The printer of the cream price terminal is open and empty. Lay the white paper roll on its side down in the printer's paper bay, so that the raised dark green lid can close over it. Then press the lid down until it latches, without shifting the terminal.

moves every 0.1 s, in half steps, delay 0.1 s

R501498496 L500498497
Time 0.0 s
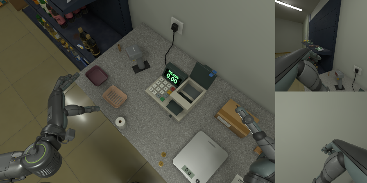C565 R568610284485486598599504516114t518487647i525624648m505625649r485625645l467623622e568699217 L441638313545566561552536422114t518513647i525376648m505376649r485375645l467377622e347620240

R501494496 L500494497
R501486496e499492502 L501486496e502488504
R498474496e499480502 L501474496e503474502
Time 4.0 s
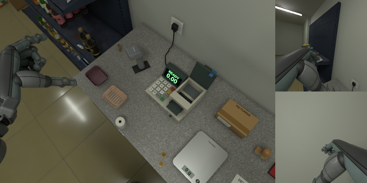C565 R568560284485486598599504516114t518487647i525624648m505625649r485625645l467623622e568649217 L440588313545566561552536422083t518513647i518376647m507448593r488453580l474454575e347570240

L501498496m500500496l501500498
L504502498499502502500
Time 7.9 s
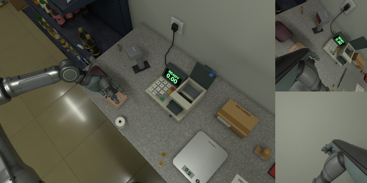C565 R568560284485486598599504516114t518487647i525624648m505625649r485625645l467623622e568649217 L462687329570541441491423437083t518513647i518376647m507448589r488453579l474454571e347631300

L492504484517526493500i500505502
L491506481524534490500t500497501i500505501
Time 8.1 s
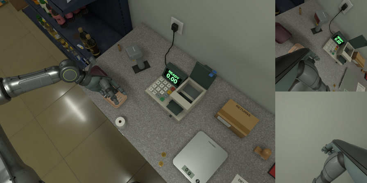C565 R568560284485486598599504516114t518487647i525624648m505625649r485625645l467623622e568649217 L461687328567542439487425435082t518512647i518378648m507448589r488453579l474454571e347631300

L490506480530540489500t500494501
L488508479531542488500t500494502i500506501m500500499r500499499l501500499
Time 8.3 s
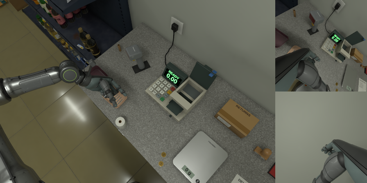C565 R568560284485486598599504516114t518487647i525624648m505625649r485625645l467623622e568649217 L461688327562545435478431431078t518511647i518382649m507448589r488453579l474454571e347631300

L486508478531542488500t500500501i500501500m500499500r500499500l501500500
L489510477531542488500t500499500i500503500m500499500
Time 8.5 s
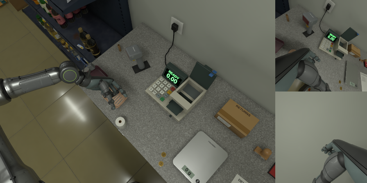C565 R568560285485486598599504516114t518487647i525624648m505625649r485625645l467623622e568649217 L459689325555549432466438429072t518506648i518384650m507448588r488452578l475454571e346631300

L488508479532540486500t500497499i500503499m500500501
L488510476532540486500t500497500i500504500
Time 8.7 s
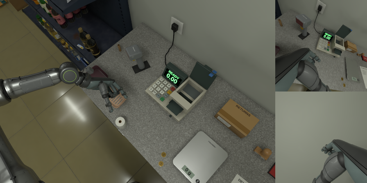C565 R568560284485486598599504516114t518487647i525624648m505625649r485625645l467623622e568649217 L458691324548553430455447428073t518507648i518385650m507448588r488452578l475454571e346632300

L486510478532540486500t500496500i500504500
L488510476532540486500t500495500i500504500
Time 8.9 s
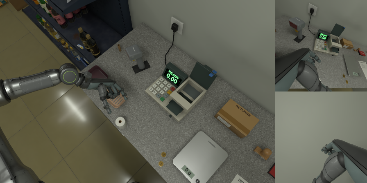C565 R568560285485486598599504516114t518487647i525624648m505625649r485625645l467623622e568649217 L457692322542558430445456430068t518504648i518388649m507448589r488452579l475453571e346631300

L486510478532540486500t500496500i500504500
L486510478532540486500t500496500i500504500
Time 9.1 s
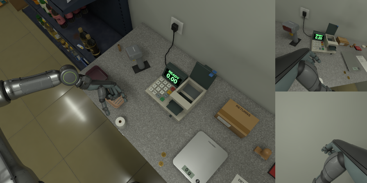C565 R568560284485486598599504516114t518487647i525624648m505625649r485625645l467623622e568649217 L456694320536563431434465433063t518500648i518391649m507448589r488452579l475453571e346632299

L486512478532540486500t500496500i500504500
L486510478532540486500t500495500i500505500
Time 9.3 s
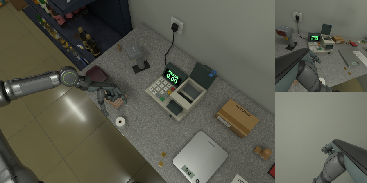C565 R568560284485486598599504516114t518487647i525624648m505625649r485625645l467623622e568649217 L455695319531568434425474439061t518499648i518393649m507448589r488452579l475453571e345632299

L486512478532540486500i500505500
L486516478531540485500t500495500i500505500
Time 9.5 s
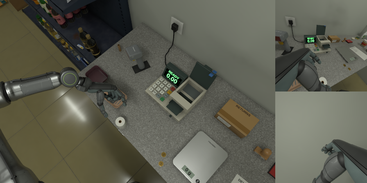C565 R568560284485486598599504516114t518487647i525624648m505625649r485625645l467623622e568649217 L454697318526573437417483446056t518496648i518396649m507448589r488452579l475453571e345633299

L485540479528536485500i500504500
L486564482524530488500t500496500i500504500
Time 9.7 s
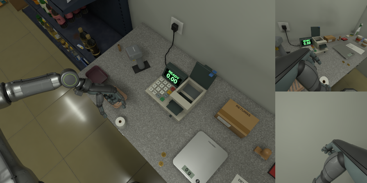C565 R568560284485486598599504516114t518487647i525624648m505625649r485625645l467623622e568649217 L453699316522578441411492455052t518493648i518399649m507448589r488452579l475453571e344634299

L491568489516518492500t500496500
L496556492t500496500
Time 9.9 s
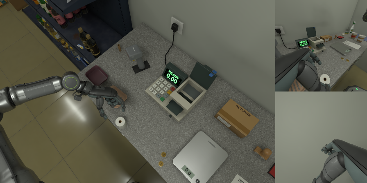C565 R568560284485486598599504516114t518487647i525624648m505625649r485625645l467623622e568649217 L452705315520581445407498463049t518491648i518401649m507448589r488452579l475453571e343642298

L501534496t500496500
L501518496i500504500m500500499
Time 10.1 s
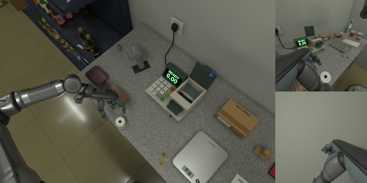C565 R567560285485486598599504516114t518487647i525624648m505625649r485625645l467623622e568649217 L451710315520582446406500465046t518489648i518402649m507448589r488452579l475453571e342652298

L501506496t500492499i500509499m500500496r500500497l500500497
Lt499500500i499500500m500500499r500501500l499500500
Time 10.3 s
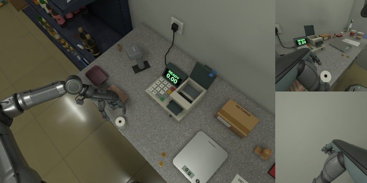C565 R568560285485486598599504516114t518487647i525624648m505625649r485625645l467623622e568649217 L452712315520582446406500465043t518487648i518404649m507448588r488452579l475453571e342656298

Lt499500500m500500501r500500501l500500501
Lt500503500i500494500r500500502
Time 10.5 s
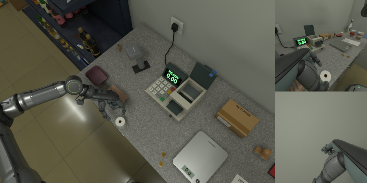C565 R568560284485486598599504516114t518487647i525624648m505625649r485625645l467623622e568649217 L452712315520582446406500465040t518484648i518406649m507448587r488452577l474454570e342657297

Ll501500500
hold
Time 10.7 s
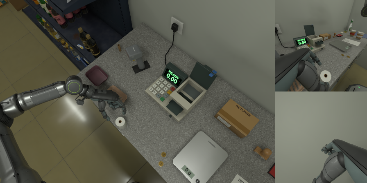C565 R568560284485486598599504516114t518487647i525624648m505625649r485625645l467623622e568649217 L452712315520582446406500465043t518486648i518403649m507448588r488452579l475454571e342657297

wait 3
L496496495
L497496493
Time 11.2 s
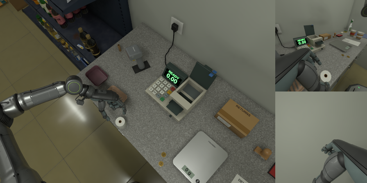C565 R568560284485486598599504516114t518487647i525624648m505625649r485625645l467623622e568649217 L452712315520582446406500465044t518486648i518402649m507448589r488452579l475454571e342657297

hold
L499496494
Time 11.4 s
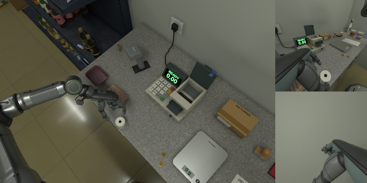C565 R568560284485486598599504516114t518487647i525624648m505625649r485625645l467623622e568649217 L452712315520582446407500465044t518486648i518402649m507448589r488452579l475454571e341656297

hold
hold
L501506496
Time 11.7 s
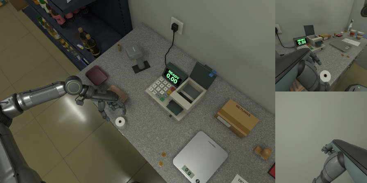C565 R568560284485486598599504516114t518487647i525624648m505625649r485625645l467623622e568649217 L452712315520582446406500465044t518486648i518402649m507448589r488452579l475454571e341656297

L503520492
L507538490
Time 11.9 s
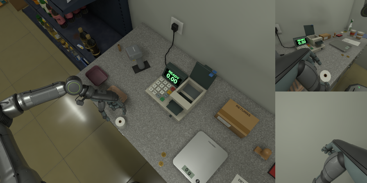C565 R568560284485486598599504516114t518487647i525624648m505625649r485625645l467623622e568649217 L452712315520582446406500465044t518486648i518402649m507448589r488452579l475454571e341656297

L511548488t500499500i500501500
L509552487
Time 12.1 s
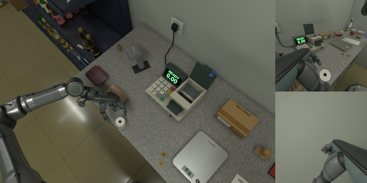C565 R568560284485486598599504516114t518487647i525624648m505625649r485625645l467623622e568649217 L452716314520582446406500465044t518486648i518402649m507448589r488452579l475454571e342662297

L508546489503502500500t500498500i500502500
L503536490t500496500i500504500m500500499r500500499
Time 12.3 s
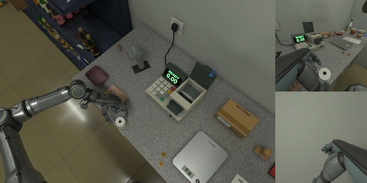C565 R568560285485486598599504516114t518487647i525624648m505625649r485625645l467623622e568649217 L453721313520581446406500465042t518486648i518403649m507448589r488452579l475454571e342670296

L501524491t500499500i500501500m500501500r500500499
L499512494m500501500r499500500
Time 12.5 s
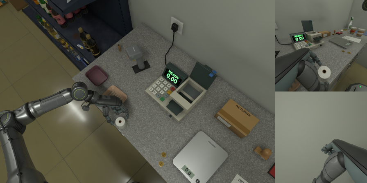C565 R568560285485486598599504516114t518487647i525624648m505625649r485625645l467623622e568649217 L454724313520582446406500465039t518484648i518405649m507448588r488452578l475454571e343676295

Lm500500501r500500501
L500500497m500499500
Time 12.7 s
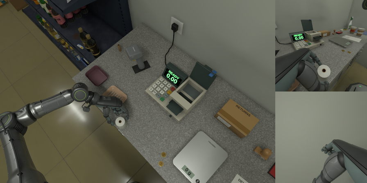C565 R568560284485486598599504516114t518487647i525624648m505625649r485625645l467623622e568649217 L454726312520582446406500465040t518484648i518405649m507449588r488452578l475454571e343678294

Lt500498500i500502500
Lt500495500i500505500
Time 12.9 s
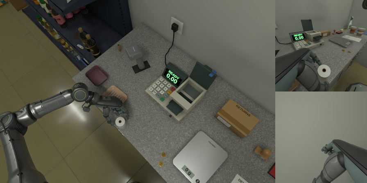C565 R568560284485486598599504516114t518487647i525624648m505625649r485625645l467623622e568649217 L454726312520582446406500465040t518484648i518405649m507448589r488452579l475454571e343678294

Lt500491500i500509500
Lt500495500i500506500
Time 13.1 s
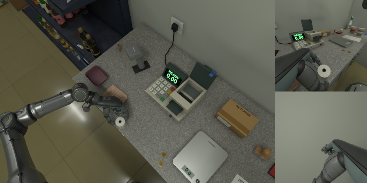C565 R568560284485486598599504516114t518487647i525624648m505625649r485625645l467623622e568649217 L454726312520582446406500465036t518481648i518408649m507448588r488452579l475454571e343678294

Lt500495500i500504500m500500499r500500499
Lt501489498i501511498m500500496r500500497l500500497
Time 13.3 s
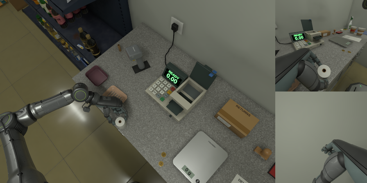C565 R568560284485486598599504516114t518487647i525624648m505625649r485625645l467623622e568649217 L454726312520582446406500465030t518477648i518412649m507448588r488452579l475454571e343678294

Lt501482496i502518496r500500496l501500497
Lt501482496i502518496m500500496
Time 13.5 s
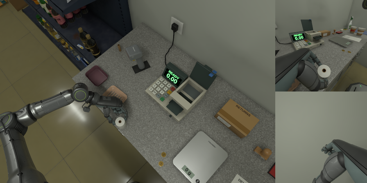C565 R568560284485486598599504516114t518487647i525624648m505625649r485625645l467623622e568649217 L454726312520582447406500465027t518475648i518413649m507448586r488452577l475454569e343678294

Lt501481496i502519496m500500496r500500496l501499497
Lm500500496
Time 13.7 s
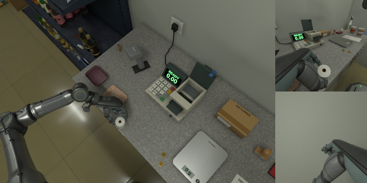C565 R568560284485486598599504516114t518487647i525624648m505625649r485625645l467623622e568649217 L454726312520582447406500465026t518474647i518414649m507448584r488452575l475454568e343678294

Lm500500496r500500497l500499497
Lm500500496r500499497l500499497
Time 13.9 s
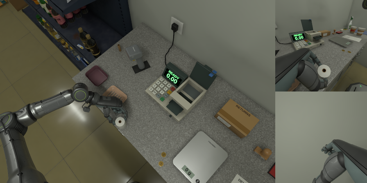C565 R568560284485486598599504516114t518487647i525624648m505625649r485625645l467623622e568649217 L454726312520582447406500465026t518475647i518414649m507448581r489452573l475453566e343678294

hold
Lm500500497r500499497l500499497
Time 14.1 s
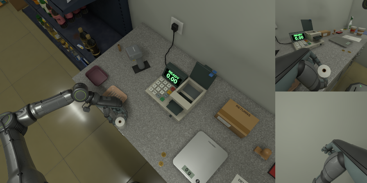C565 R568560284485486598599504516114t518487647i525624648m505625649r485625645l467623622e568649217 L454726312520582446406500465026t518475647i518414649m507448578r489452571l475452564e343678294

L500494497t502481496m500499497r499499497
L500486497
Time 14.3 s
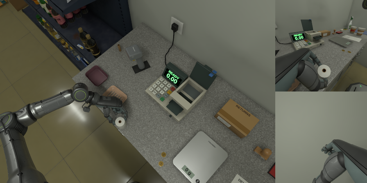C565 R568560284485486598599504516114t518487647i525624648m505625649r485625645l467623622e568649217 L454726312520582446406500465026t518475647i518414649m507448577r489451570l475451562e343678294

L501472498m500499498r499499498l500499499
L506448505507502500500
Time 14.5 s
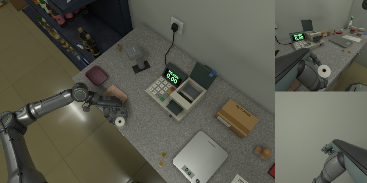C565 R568560285485486598599504516114t518487647i525624648m505625649r485625645l467623622e568649217 L454725312520582446406500465027t518475648i518414649m507447575r488451568l474451561e343678294

L513422512514504501500
L525402523526506499500r500498499
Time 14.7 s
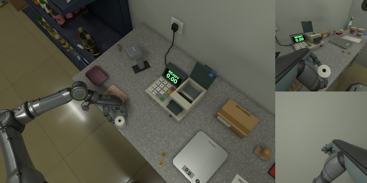C565 R568560285485486598599504516114t518487647i525624648m505625649r485625645l467623622e568649217 L454721313520583448406501466027t518475648i518414649m507446574r488451567l474450561e343674295

L537398531533506499500
L550414541537506500500
